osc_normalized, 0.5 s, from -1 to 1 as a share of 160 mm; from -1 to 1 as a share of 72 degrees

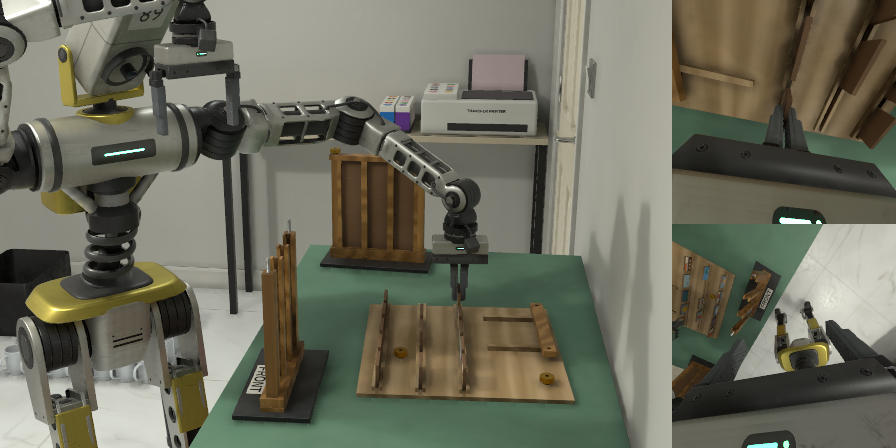R 340 31 489, 0 0 -100, 0 -100 0, 110. L 319 609 57, 0 0 -100, -66 -76 0, 5. Base. Camera 1604 -609 762, -78 55 -30, 58 81 -1

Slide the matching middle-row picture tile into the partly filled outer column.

[0.000, 0.000, 0.000, 0.000, 0.000, 0.000, -1.00, 0.073, -0.388, 0.469, 0.000, 0.000, 0.000, 0.90, 0.000, 0.000, 0.000]
